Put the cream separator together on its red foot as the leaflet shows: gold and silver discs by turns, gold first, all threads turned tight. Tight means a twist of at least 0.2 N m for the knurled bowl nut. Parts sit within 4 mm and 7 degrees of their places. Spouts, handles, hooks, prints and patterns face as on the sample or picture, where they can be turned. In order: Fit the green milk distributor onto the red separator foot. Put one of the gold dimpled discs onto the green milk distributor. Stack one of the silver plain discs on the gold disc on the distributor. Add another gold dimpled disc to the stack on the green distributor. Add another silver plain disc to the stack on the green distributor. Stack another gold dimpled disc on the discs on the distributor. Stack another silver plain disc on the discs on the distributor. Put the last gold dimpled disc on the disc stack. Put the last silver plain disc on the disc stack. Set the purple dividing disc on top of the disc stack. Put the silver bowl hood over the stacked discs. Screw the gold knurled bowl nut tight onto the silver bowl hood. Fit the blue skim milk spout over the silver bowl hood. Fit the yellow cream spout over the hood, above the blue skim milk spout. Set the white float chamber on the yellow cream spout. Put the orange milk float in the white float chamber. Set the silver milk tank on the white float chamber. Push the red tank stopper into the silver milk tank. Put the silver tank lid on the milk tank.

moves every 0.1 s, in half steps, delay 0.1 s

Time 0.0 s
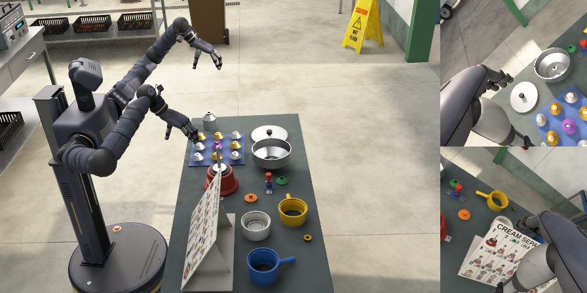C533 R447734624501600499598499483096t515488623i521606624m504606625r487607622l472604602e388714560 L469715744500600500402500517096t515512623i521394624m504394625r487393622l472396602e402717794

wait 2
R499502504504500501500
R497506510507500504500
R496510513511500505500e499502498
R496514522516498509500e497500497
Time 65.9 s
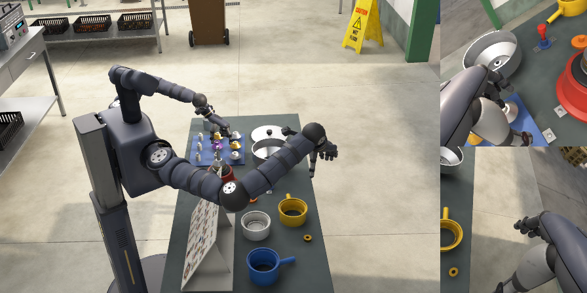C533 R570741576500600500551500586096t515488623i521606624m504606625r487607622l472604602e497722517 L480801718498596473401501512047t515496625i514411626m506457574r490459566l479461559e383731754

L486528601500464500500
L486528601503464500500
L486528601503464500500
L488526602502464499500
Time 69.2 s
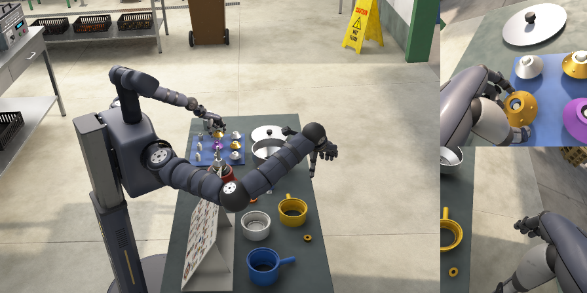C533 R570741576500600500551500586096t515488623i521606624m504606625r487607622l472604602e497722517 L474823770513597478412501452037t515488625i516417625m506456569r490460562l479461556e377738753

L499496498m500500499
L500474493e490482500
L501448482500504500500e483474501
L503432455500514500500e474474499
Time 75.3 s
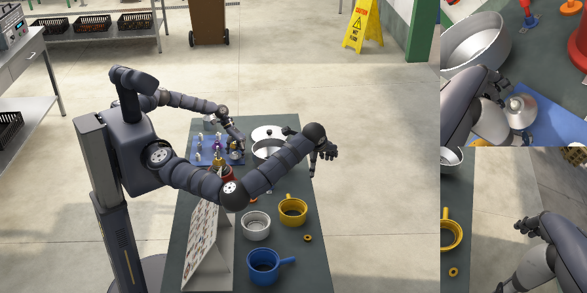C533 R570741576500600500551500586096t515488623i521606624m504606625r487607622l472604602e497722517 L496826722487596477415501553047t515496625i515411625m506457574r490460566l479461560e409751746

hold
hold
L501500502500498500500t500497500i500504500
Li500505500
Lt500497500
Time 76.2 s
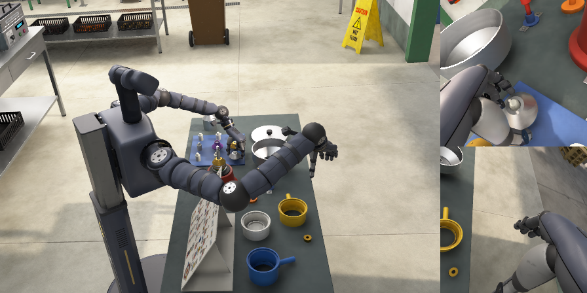C533 R570741576500600500551500586096t515488623i521606624m504606625r487607622l472604602e497722517 L496826722488596477414502552039t516492625i515418625m506457574r490460566l479461560e409752746

L500496500t500499500i500503500
L500488500t500498500i500505500m500500498r500499498l500500498
L500480500t500497500m500500497r500500497
L500484500i500505500m500500497l500500497
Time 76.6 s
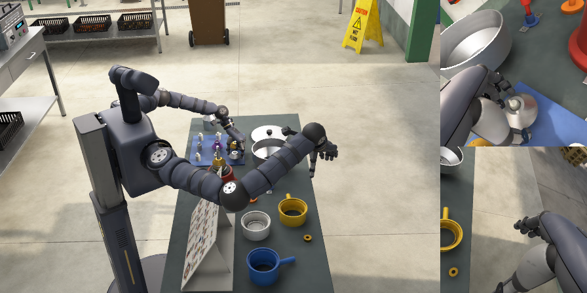C533 R570741576500600500551500586096t515488623i521606624m504606625r487607622l472604602e497722517 L496825722488596477414502552038t515491625i515419626m506457574r490460565l479461559e409752746

Lt500496500m500500497r500500497
Lm500500497l500499498
hold
L500496500r500499499
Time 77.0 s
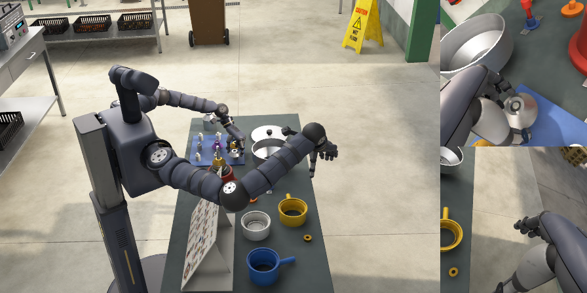C533 R570741576500600500551500586096t515488623i521606624m504606625r487607622l472604602e497722517 L496823722488596477414502552038t515491625i515420626m506456569r490460562l479460556e409751746

L499474498
L499446498
L498422494e488454514
L493410485501502502500e488446514
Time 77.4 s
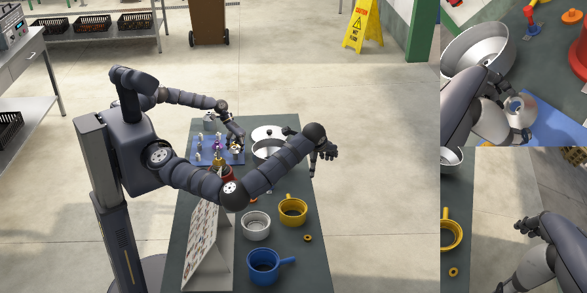C533 R570741576500600500551500586096t515488623i521606624m504606625r487607622l472604602e497722517 L496815721488597477414502552038t515491625i515420626m506457568r490459561l479460555e407748748

L487408467e482448513
L482412451500500500500e478456511
L479418443e477454510
L480420440
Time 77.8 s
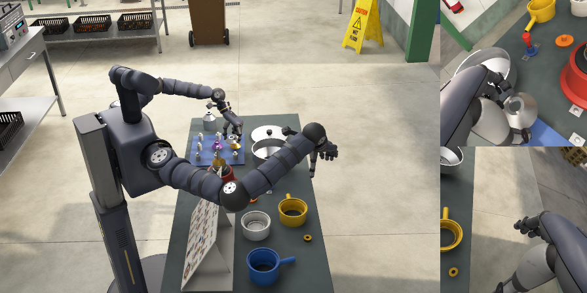C533 R570741576500600500551500586096t515488623i521606624m504606625r487607622l472604602e497722517 L493796713488597478415501552038t515491625i515420626m506457568r490459561l479460555e403737750

L479422436
L476424433
L475432428
L472442421
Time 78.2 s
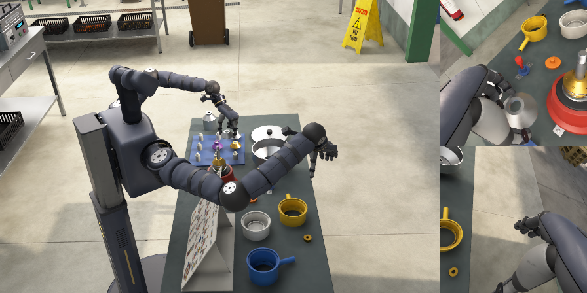C533 R570741576500600500551500586096t515488623i521606624m504606625r487607622l472604602e497722517 L488778697488597478415501552038t515491625i515420626m506457568r490459561l479460555e400726751

L469456413e506462495
L468470409
L469486410
L471502416
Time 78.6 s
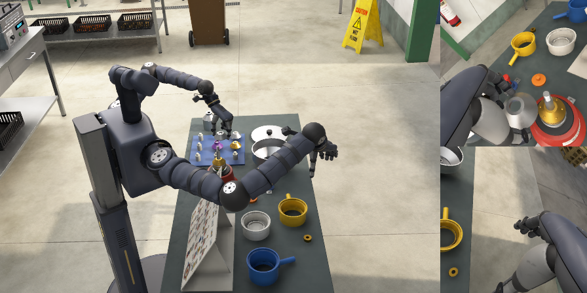C533 R570741576500600500551500586096t515488623i521606624m504606625r487607622l472604602e497722517 L481771678488597478415501552038t515491625i515420626m506457568r490459561l479460555e403720750

L480526445
L491542474
L495532494
L497512500
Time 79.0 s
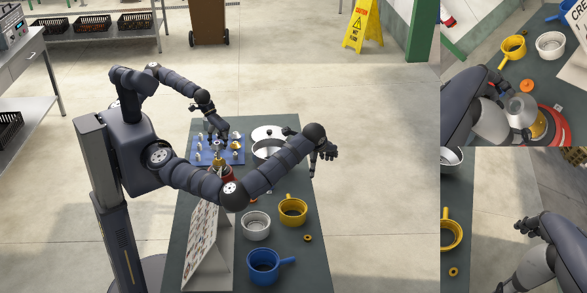C533 R570741576500600500551500586096t515488623i521606624m504606625r487607622l472604602e497722517 L478777671487597477415501552038t515491625i515420626m506457568r490459561l479460555e406720749

hold
hold
L504520499498500501500e506502498
L506544501497500502500
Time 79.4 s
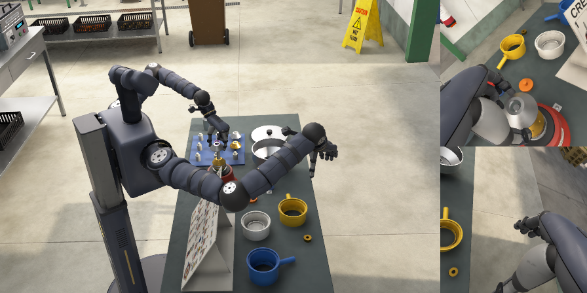C533 R570741576500600500551500586096t515488623i521606624m504606625r487607622l472604602e497722517 L478778670488597477415501552038t515491625i515420626m506457568r490459561l479460555e406721749

L504560499497500502500
L502566499
L500560500
L498546501
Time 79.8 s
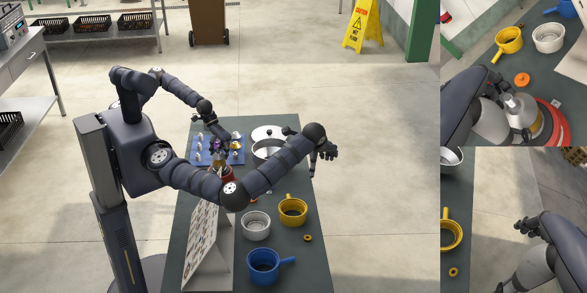C533 R570741576500600500551500586096t515488623i521606624m504606625r487607622l472604602e497722517 L479791670486596475415501552038t515491625i515420626m506457568r490459561l479460555e408726749

L500524500
L500508500
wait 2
Lt500498500i500502500
L498500501500498500500t499500500i500501500
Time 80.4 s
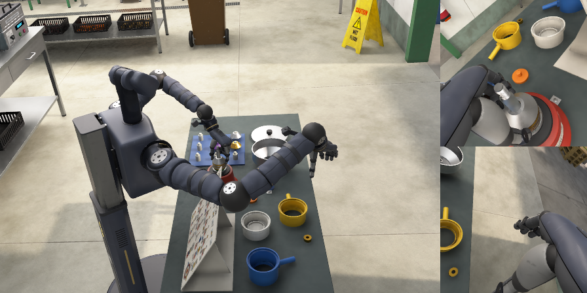C533 R570741576500600500551500586096t515488623i521606624m504606625r487607622l472604602e497722517 L479796670486596476415501552038t515491625i515420626m506457568r490459561l479460555e409730749

L498500501500500500500t500502500i500498500
L502496503t500503500i500497500
L512478519t500504500i500496500
L523464540t500505500i500492500m500500502r500500501l500500501e490482503
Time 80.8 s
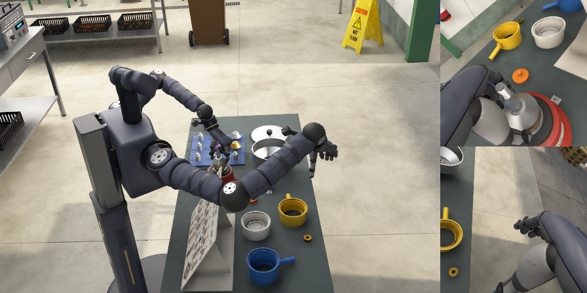C533 R570741576500600500551500586096t515488623i521606624m504606625r487607622l472604602e497722517 L479795671486596475415501552042t515493625i515417626m506457568r490459561l479460555e409730749

L531474567t500502500i500494500m500500504r500500502l500501502
L532498589500496500500m500500504l500501503
L526520601500492500500m500500503r500500502
L523532603502488499500m500500502r500500502
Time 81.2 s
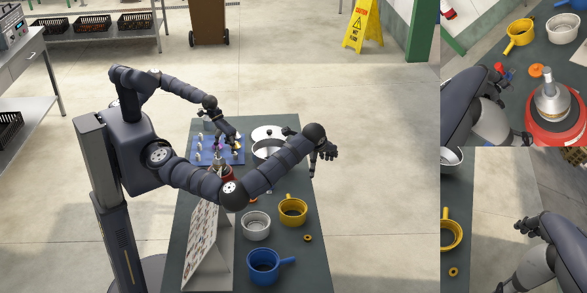C533 R570741576500600500551500586096t515488623i521606624m504606625r487607622l472604602e497721517 L486791686487596475414501550048t515496625i515411626m506457572r490459563l478461558e405729750

L519538601502488499500l500500501
L517540598502488499500m500500501r499500502
L517540598502488499500e487518502
L517540598502488499500r500501501l501500501
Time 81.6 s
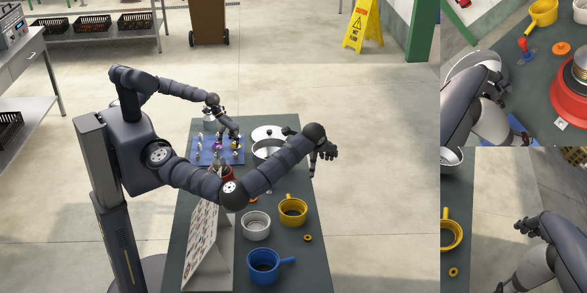C533 R570741576500600500551500586096t515488623i521606624m504606625r487607622l472604602e497721517 L490800708489596475410501543047t515496625i515411626m506457574r490459565l478461559e400735752

L518540599502488499500
L518540599502486499500
L518542597503486500500
L517546592503488500500
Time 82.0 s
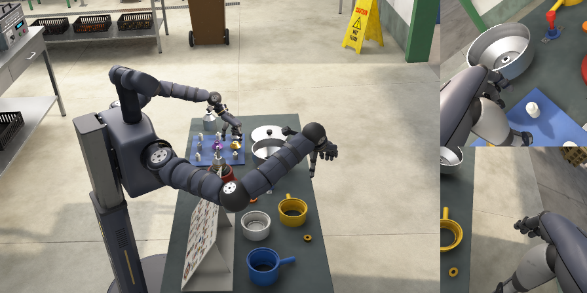C533 R570741576500600500551500586096t515488623i521606624m504606625r487607622l472604602e497722517 L494808730492596474406501534047t515496625i515411626m506457574r490460566l479461560e399740751

L514556578502492499500
L510564560e528538484
L505562534500498500500e525532483
L503552510e515526486
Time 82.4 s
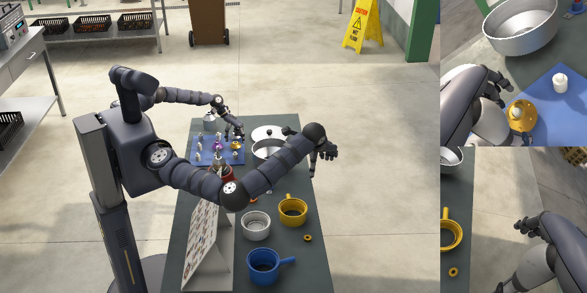C533 R570741576500600500551500586096t515488623i521606624m504606625r487607622l472604602e497722517 L496821745494596474404501529047t515496625i515411626m506457574r490460566l479461560e404748749

L500530500e508514494
hold
hold
hold
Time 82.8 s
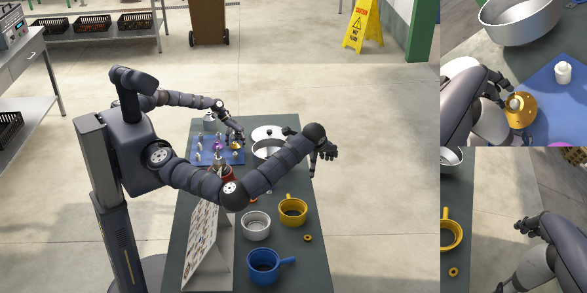C533 R570741576500600500551500586096t515488623i521606624m504606625r487607622l472604602e497722517 L497826745494596474404501529047t515496625i515411626m506457574r490460566l479461560e407752747

L500500500500498500500t500498500i500502500
Lt500492500i500503500
Lt500497500
Lt500497500i500503500
Lt500498500i500503500
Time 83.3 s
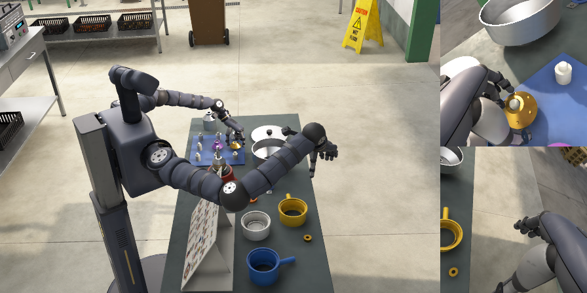C533 R570741576500600500551500586096t515488623i521606624m504606625r487607622l472604602e497722517 L497826745494596474404501528041t515492625i515414626m506457574r490460566l479461560e407752747

Li500503500
Lt500498500i500503500
Lt500501500i500500499
Lt500497500i500503500m500500498r500500499l500500498
L500498500m500500497r500500497
L500488500t500496499i500504500m500500497l500500497
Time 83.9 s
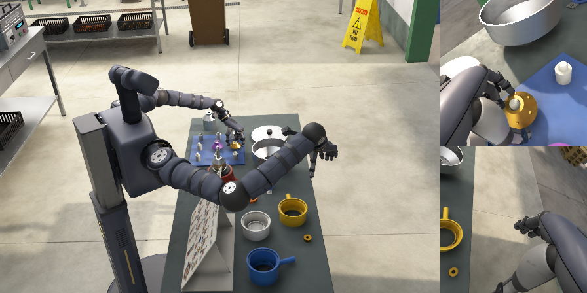C533 R570741576500600500551500586096t515488623i521606624m504606625r487607622l472604602e497722517 L497826745494596474404501528038t515490625i515417625m506457573r490460565l479461559e407752747

L500478500m500500497r500500497
L500482500t500496500i500504500m500500497r500499498l500500498
Li501505500l500499498
L499500498500502500500t501495500r500499499
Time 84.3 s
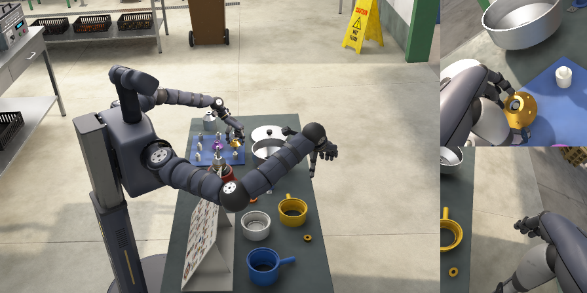C533 R570741576500600500551500586096t515488623i521606624m504606625r487607622l472604602e497722517 L497823745494596474404501528037t515489624i515418625m506457570r490460562l479461556e406750748

hold
hold
L499474496
L498448487
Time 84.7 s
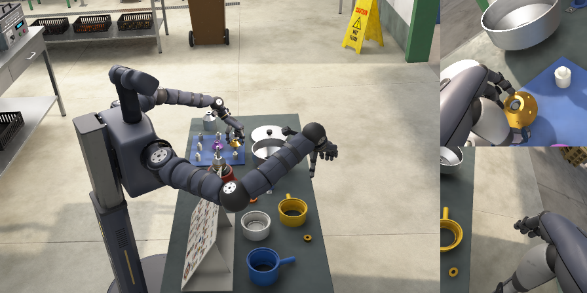C533 R570741576500600500551500586096t515488623i521606624m504606625r487607622l472604602e497722517 L497823745494596474404501529037t515489624i515418626m506457568r490459561l479460555e406750748

L492430466500502500500
L485426444500506500500
L482424431500510500500e468450514
L483424428500510500500
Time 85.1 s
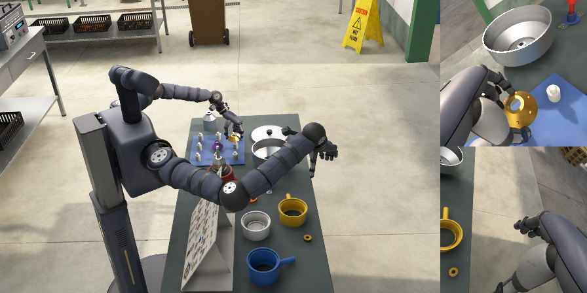C533 R570741576500600500551500586096t515488623i521606624m504606625r487607622l472604602e497722517 L494808736493597475405502531037t515489624i515418626m506457568r490459561l479460555e399740751

L483424428500510500500
L483424428498510501500
L481428426498508501500
L481432422498508501500e493462500
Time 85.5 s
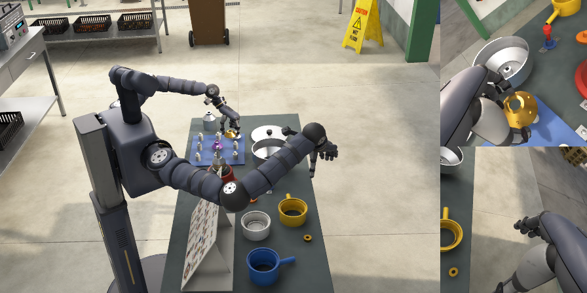C533 R570741576500600500551500586096t515488623i521606624m504606625r487607622l472604602e497722517 L491794722492597476407501537037t515489624i515418626m506457568r490459561l479460555e396734752

L480438417500510500500
L479444413500510500500
L478454409498510501500
L479460406498510501500
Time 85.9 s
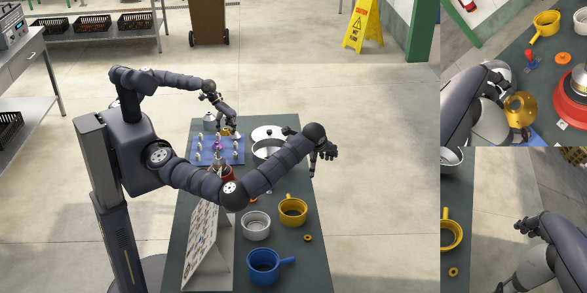C533 R570741576500600500551500586096t515488623i521606624m504606625r487607622l472604602e497722517 L486779703490597477410501544037t515489624i515418626m506457568r490459561l479460555e396725752

L476468403500508500500e522472493
L475474401500508500500e530472490
L476482403500508500500e536476488
L479494410498508501500e539482488
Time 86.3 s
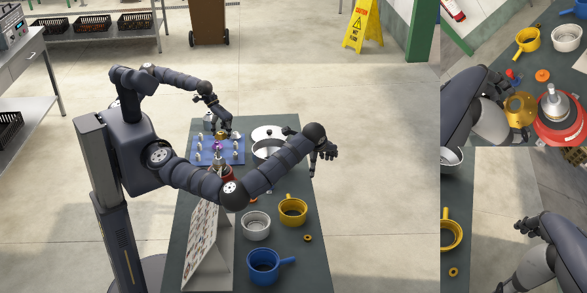C533 R570741576500600500551500586096t515488623i521606624m504606625r487607622l472604602e497722517 L481773684488597478413501549037t515489624i515418626m506457568r490459561l479460555e400721751

L485520441e528492491
L491540472
L497532492499500498500
hold
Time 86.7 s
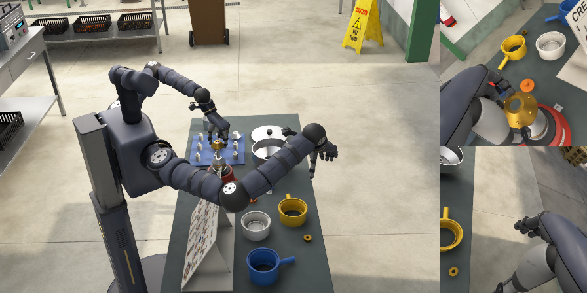C533 R570741576500600500551500586096t515488623i521606624m504606625r487607622l472604602e497722517 L478776671487597478415501552037t515489624i515418626m506457568r490459561l479460555e406719749

hold
hold
L501520502498500501500
L501542502498500504500
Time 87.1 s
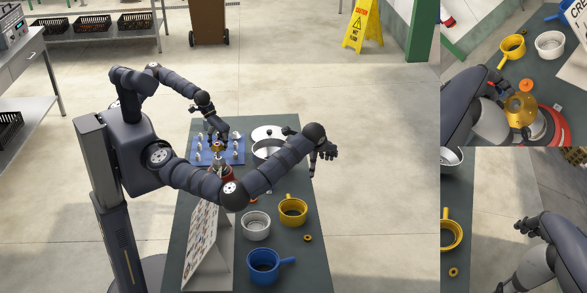C533 R570741576500600500551500586096t515488623i521606624m504606625r487607622l472604602e497722517 L478778670488597477415501552037t515489624i515418626m506457568r490459561l479460555e406720749

L501556502
L501562502
L500556500
L500542500
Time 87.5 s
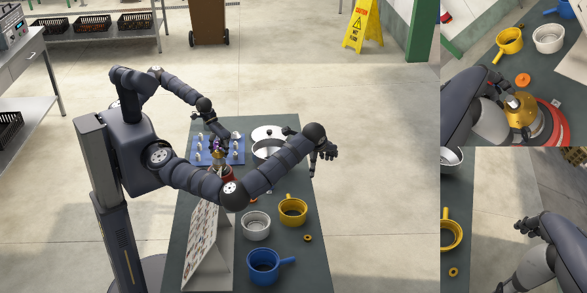C533 R570741576500600500551500586096t515488623i521606624m504606625r487607622l472604602e497722517 L478790671486596476415500552037t515489624i515418626m506457568r490459561l479460555e408727749

L498522501
hold
L500500500
hold
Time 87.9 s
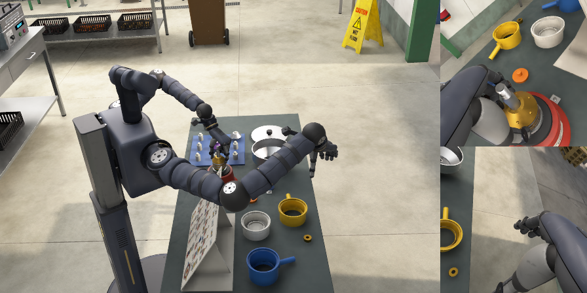C533 R570741576500600500551500586096t515488623i521606624m504606625r487607622l472604602e497722517 L478794671486596476415500552037t515489624i515418626m506457568r490459561l479460555e409729749

Lt500497500i500503500
Lt500499500i500501500
L500500500500498500500t500501500i500499500
Lt500502500i500498500
L500496503500502500500t500503500i500497500
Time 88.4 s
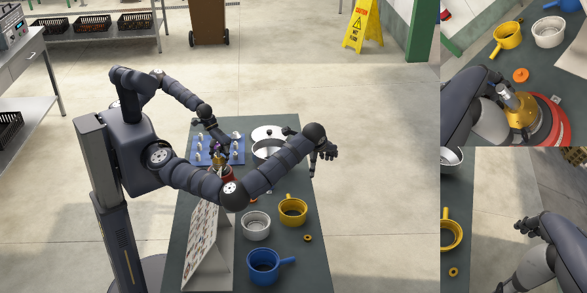C533 R570741576500600500551500586096t515488623i521606624m504606625r487607622l472604602e497722517 L478795671486596476414500551039t515490624i515416626m506457568r490459561l479460555e409729749

L510478520t500505500i500496500e496484501
L523464540500500500500t500505500i500495500m500500503r500500502l500500502e485484504
Re500504500 L531472567500496500500m500500504e476496508
L531492590500492500500m500500504e466512511
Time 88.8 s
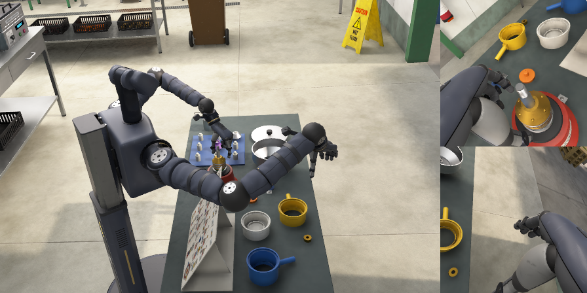C533 R570741576500600500551500586096t515488623i521606624m504606625r487607622l472604602e497722517 L481790677486596476415500552046t515495624i515412626m506457570r490459562l478460556e407727749

Re499494498 L526510603500484500500m500500503r500500502l500500502e463510511
R498502501500500500500 L516526603500476500500
L515528602502472499500r499500502
R499502498 L513534600502472499500l500501501
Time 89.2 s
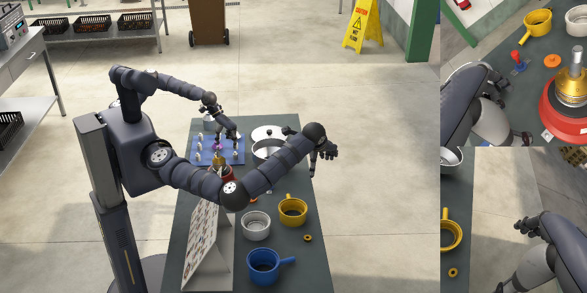C533 R570741576500600500551500586096t515488623i521606624m504606625r487607622l472604602e497722517 L487792698490596474408501540047t515496624i515411626m506457574r490459564l478460558e400729752

L515532602502472499500r500501501
L515532602500472500500r500501501e480512503
L513530600500472500500l501501501e484508502
L513532600502472499500e488510501
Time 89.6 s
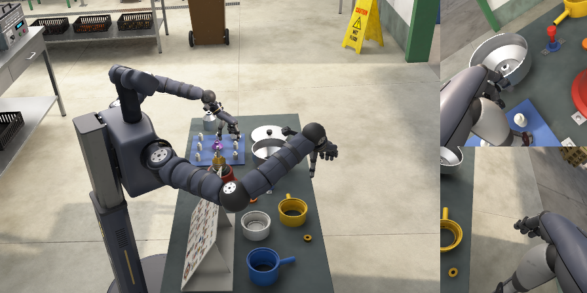C533 R570741576500600500551500586096t515488623i521606624m504606625r487607622l472604602e497722517 L490799720495596473402501520047t515496624i515411626m506457574r490460566l478461559e394733753

L513532600503472500500e497516500
L513532600503472500500e504514499
L513532600502474499500e506514498
L513532600502474499500
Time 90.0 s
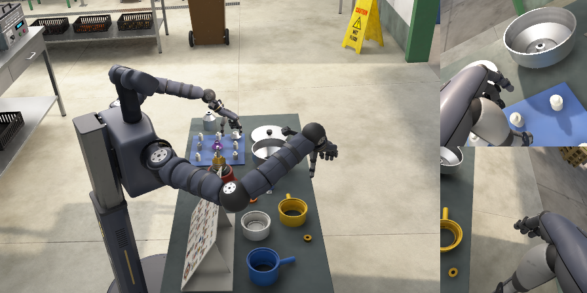C533 R570741576500600500551500586096t515488623i521606624m504606625r487607622l472604602e497722517 L493806742501596474400501499047t515496624i515411626m506457574r490460566l479461560e393736753

L513532600502472499500
L514536598502472499500
L512548582502480499500
L509560561503488500500
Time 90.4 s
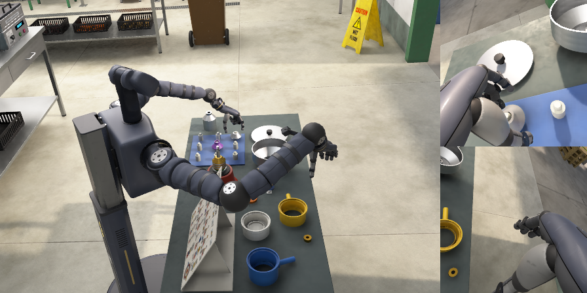C533 R570741576500600500551500586096t515488623i521606624m504606625r487607622l472604602e497722517 L496814763506596474402501480047t515496624i515411626m506457574r490460566l479461560e396741752

L505560534
L501550512
L500530500
hold
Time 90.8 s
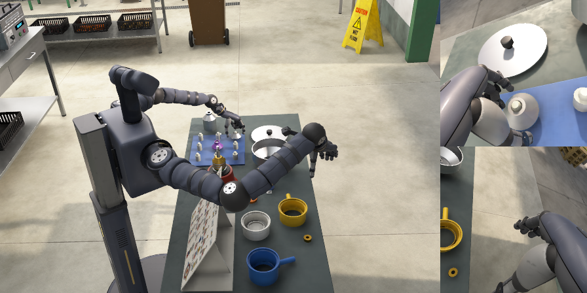C533 R570741576500600500551500586096t515488623i521606624m504606625r487607622l472604602e497722517 L497826769507597475403501477047t515496624i515411626m506457574r490460566l479461560e402750749

hold
hold
Lt500496500i500503500
L499500498499498498500t500495500i500504500
Li500504500
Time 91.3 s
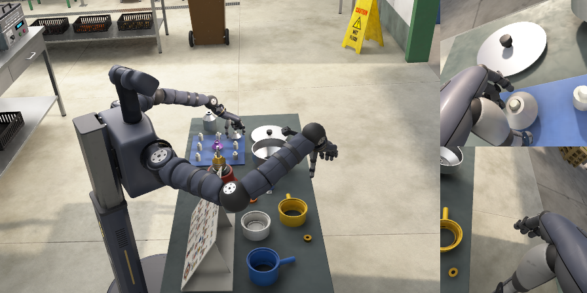C533 R570741576500600500551500586096t515488623i521606624m504606625r487607622l472604602e497722517 L497826769507597476403501477046t515495624i515411626m506457574r490460566l479461560e402750749

L499500498500502500500t500496500i500504500
Lt500496500i500504500
L500500500r500500499l500500499
Lt500496500i500504500m500500497r500499498l500500498
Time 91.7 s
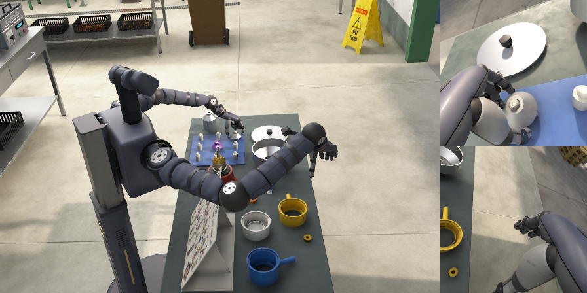C533 R570741576500600500551500586096t515488623i521606624m504606625r487607622l472604602e497722517 L497826769507597475403502477038t515490624i515416626m506457574r490460566l479461560e402751749

L500498500t500496500r500500497l501500497
L500488500i500504500m500500497r500500497e500484503
L500478500t500496500m500500497r500500497l501499498
L500482500r500499498
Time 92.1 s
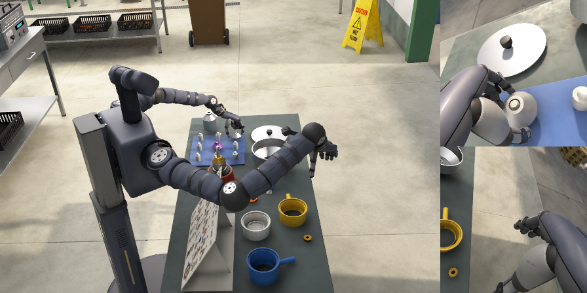C533 R570741576500600500551500586096t515488623i521606624m504606625r487607622l472604602e497722517 L497824769507597475403502477037t515489624i515417626m506457571r490460563l479461557e402749749

Li500504500l500499499
Lr500499499l500499499
hold
L500494500
L497472492
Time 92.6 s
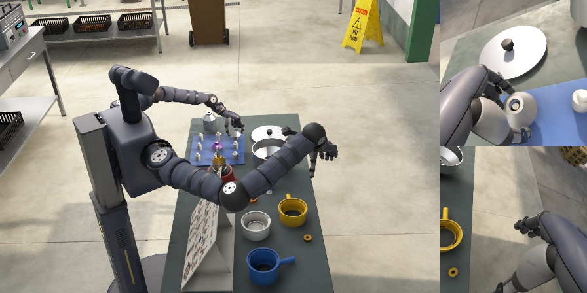C533 R570741576500600500551500586096t515488623i521606624m504606625r487607622l472604602e497722517 L497823769507597475403501477037t515489624i515418626m506457569r490459561l479460555e402748749

L495446481500502500500
L490432454500510500500
L487430430500518500500
L486430415500524500500
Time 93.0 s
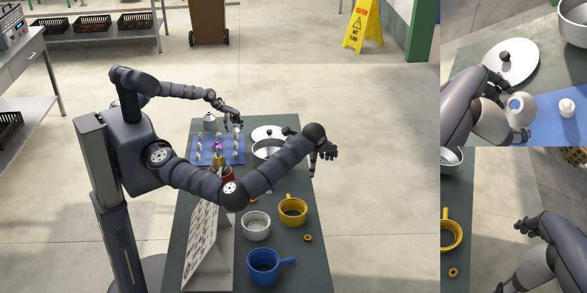C533 R570741576500600500551500586096t515488623i521606624m504606625r487607622l472604602e497722517 L496812762506597475402502482037t515489624i515418626m506457569r490459561l479460555e397742751

L485430411498524501500e470458507
L483430412498524501500e476458505
L483430412498524501500
L482430411498524501500
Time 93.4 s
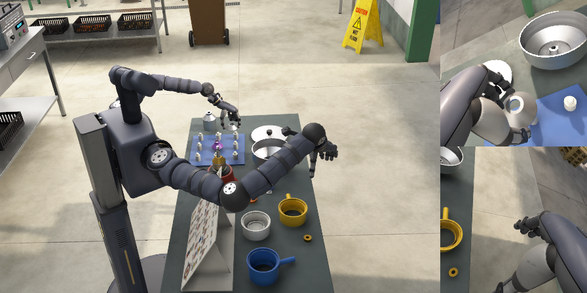C533 R570741576500600500551500586096t515488623i521606624m504606625r487607622l472604602e497722517 L492797743502597475400502499037t515489624i515418626m506457569r490459561l479460555e391733753

L483434408498524501500
L484438407500524500500
L485444404500524500500
L482452401498524501500e509478498
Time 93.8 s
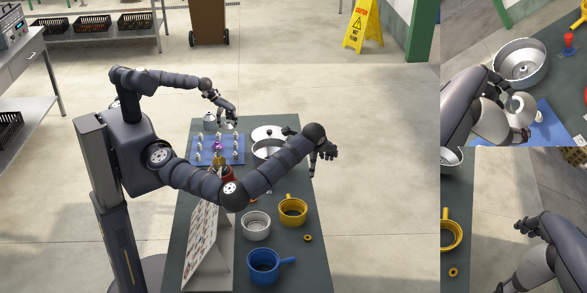C533 R570741576500600500551500586096t515488623i521606624m504606625r487607622l472604602e497722517 L488783723497597475401501516037t515489624i515418626m506457569r490459561l479460555e388728753

L481460396498524501500e518476497
L479468393498524501500e522480496
L479476390498524501500e531484494
L480480392500524500500e535484493
